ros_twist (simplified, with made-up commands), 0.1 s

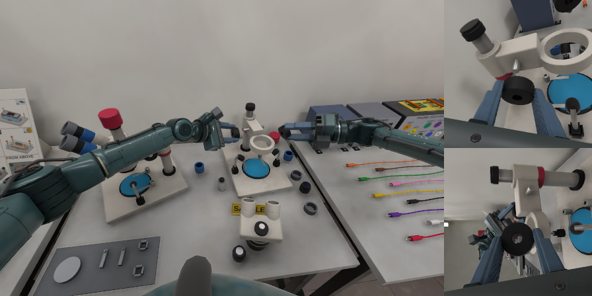R 570 -276 951, 40 89 -20, 18 -29 -94, 40. L 628 -108 916, 42 -80 -43, -82 -12 -56, 39. Base. Camera 113 -10 1302, 75 -9 -65, -12 -99 0

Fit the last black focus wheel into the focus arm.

right_twist: {linear: {x: 0.215, y: 0.033, z: -0.091}, angular: {x: 0.74, y: 0.50, z: -0.36}}
right_gripper: {position: 0.001}
left_twist: {linear: {x: 0.012, y: -0.014, z: 0.003}, angular: {x: 0.00, y: 0.00, z: 0.00}}
left_gripper: {position: 0.029}
cmd_vel: {linear: {x: 0.000, y: 0.000}, angular: {z: 0.00}}
